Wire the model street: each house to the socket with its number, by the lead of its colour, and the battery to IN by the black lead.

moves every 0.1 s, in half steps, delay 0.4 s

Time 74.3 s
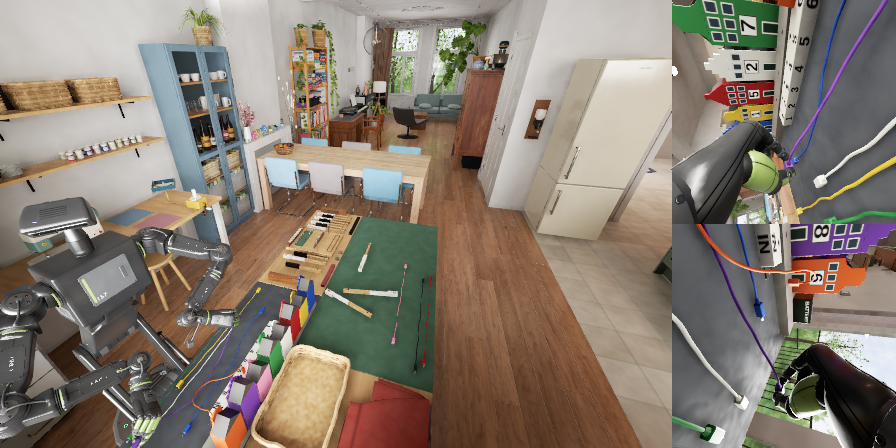C531 R341755358475565428594497465001t515535624i516559626m507544567r490541559l479540554e275705352 L382754474519565573403502524001t515465624i516441626m507455564r490458557l478459552e366692512

R547480537529528459500 L503486498451490506500i501508498m499500500r500500499e493494572
R547480537529528456500 L503486498451490503500t502493498i501506498r500500499e490496574
R546482535529528456500i502488496m500500499l500500499 L502486496451492503500t501492498i501508498m500500499
R544484536528528458500e522518528 L502488496451492506500
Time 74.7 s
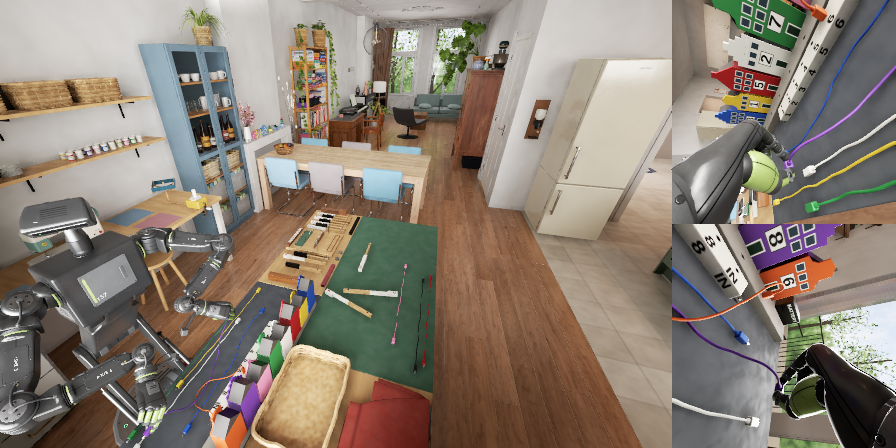C531 R348752366482582446583483447001t515535624i516558626m507545564r490542557l478541552e278708355 L377752475514584552402505517002t515465625i516441626m507456566r490458558l478459553e368683519

R544484536528528458500t502514495i502486495 L502490499451492506500m500500499l500500499
R547482537529528456500t501510497i501490497r500500499 L502488499451490503500t501493498
R544484536531528458500t501511497i501489497 L502488499451490503500t501494498i501507498
R544484536529530456500t501513496i502486495 L502490499451492503500t501495498i501506498m500500501r500500501l501500501
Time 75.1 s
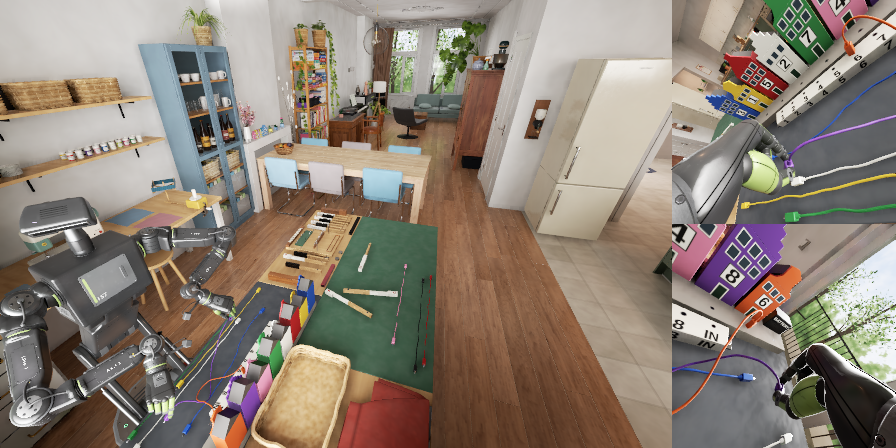C531 R359749375500595469562475426001t515535624i516558626m507545563r490543556l478542551e282712361 L378751473509598519401507508001t515465624i516441626m506455565r490458557l478459553e366683535

R544488536528530458500t502514495i503485494 L500492497451492503500i501505498
R545488538528528458500t502513496i503485495e521518542 L500492497452492504500t501494498i501506498m500500502
R546488535527526460500t502514495 L500492497452492504500t501491498i501508498m500500501
R554492529524522466500t502511496i501489496 L500494497460492504500t502488496i502512496m500500499r500500499
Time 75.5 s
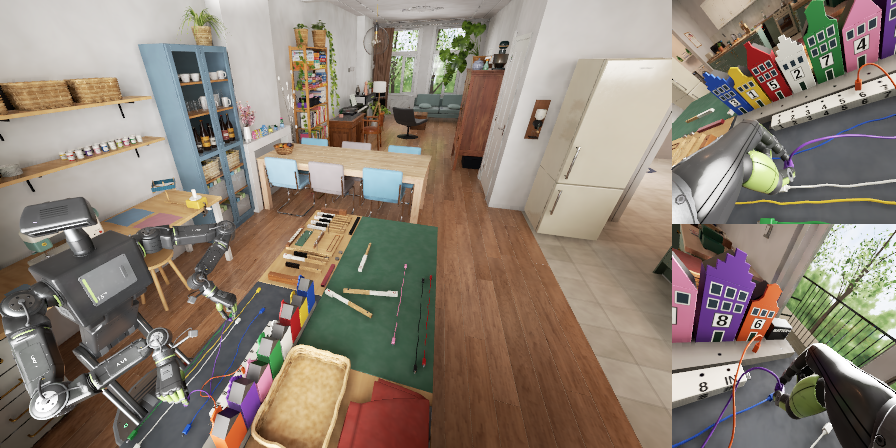C531 R371746384526596488537479409001t515536624i516559626m507545563r490543556l478541551e287717368 L379749471506598483400506499002t515465624i516441626m506455564r490458557l478459552e359684551

R563500524519518472500t501506498i500493497 L499496496467494503500t502487496i502513495m500500498l500500499
R561512516512514480500m500500501r500500501l501500501 L500496497478496502500t502489497i502511496m500500498r500499498
R553526506507508489500t501510497i501491497 L499498498488498501500t501490497m500500498l500499498
R537536501503502495500t502516495i502486495 Lt501489497
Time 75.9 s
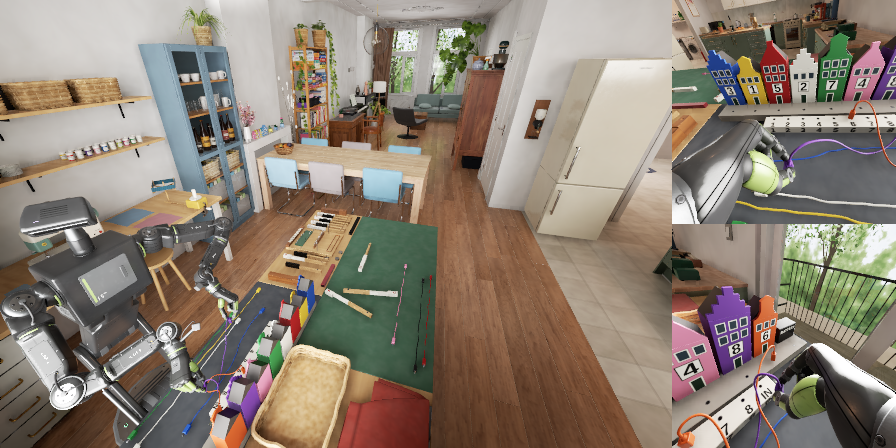C531 R382743393551586499512492401001t515536624i517558626m507545563r490543556l478541550e291721377 L380747469506587451400502491001t515465624i516441626m506455566r490458558l479459553e351686563

R519538498t503522492i504479492
R504534499t503524490i504476490
R497522500t503518494i502481493m500500499r500500499 Li501510497
R497510500t504509498i497488496l500501499 Lt501490497
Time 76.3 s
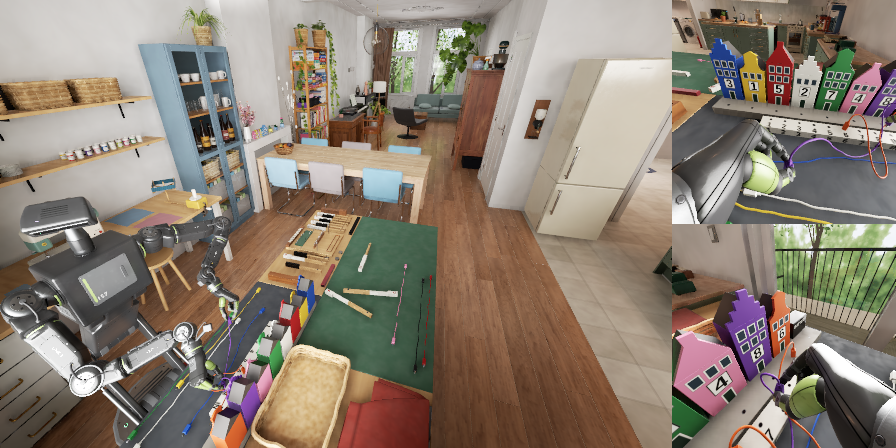C531 R396747396561579502503500400001t515535624i516558626m507545563r490543557l479541551e297722387 L380747468506579439401499489001t515465624i516442626m506455564r490457556l478458551e348687567

Rt505508498i497489496 Li501509497
Rt505507498i499491497 Lt501492497
Rt503506498i501494498m500500501l500499501 Li501509497
R496498498t501505499i501495499m500500502r500500502l500499502
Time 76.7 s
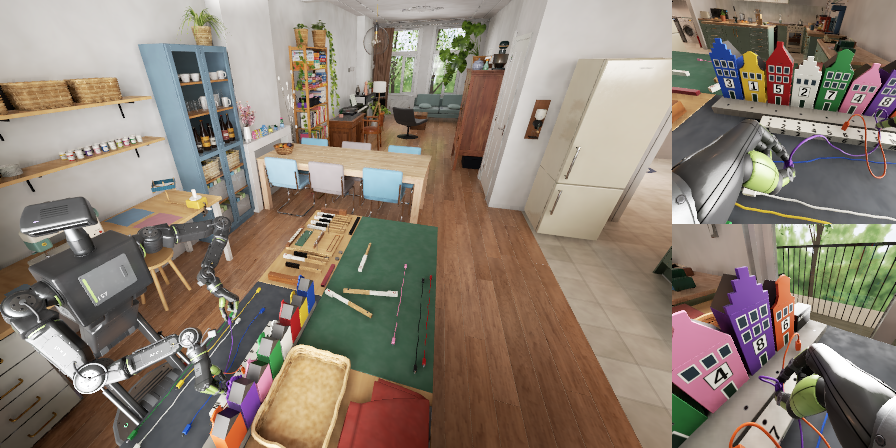C531 R397754396562579502503500400000t513537624i519558626m507545563r490543556l479542551e297723390 L380747468507579439401499489001t515464624i516441626m506455563r490457556l478458551e348687567

Rm499499503r500499503l501499503 Lt501490497i501510497
Rm499499503 Lt501488496i502511496
Rt499505498m500500503r500499502l501499502 Li502512496
hold
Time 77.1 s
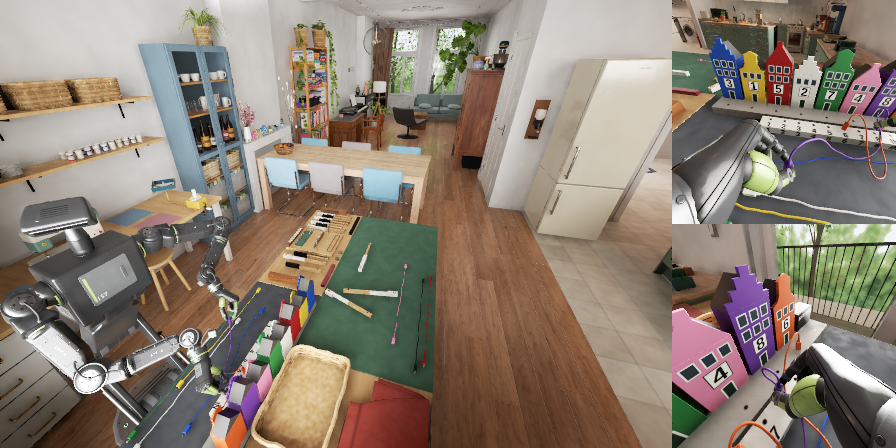C531 R397754396562579502503500400002t517535624i516558626m507545563r490543556l478542551e297723390 L380747468506579439401499489001t515465624i516442626m506455563r490457556l478458551e348687567

hold
R499498498i500495498m500500501r500500501
R498498497 L498498497
L496498495
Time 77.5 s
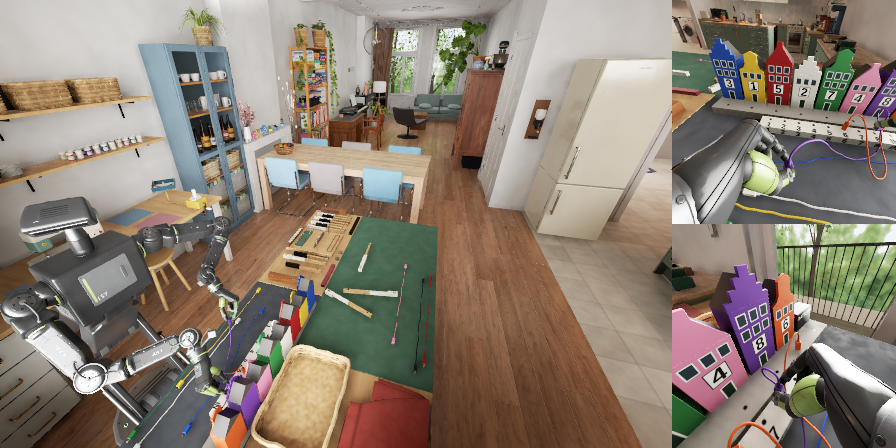C531 R397754396561579502503500400002t516535625i516559626m506544567r490542559l479540554e297723390 L380747468507579439401499489001t515465624i516442626m506455563r490457556l478458551e348687567

Rt501508498i501494498
Rt501510497i501491497m500500498r500500498l500501499
Rt501511497m500500497l500501498
R496498498t501513496i502487496r500501497e505494496
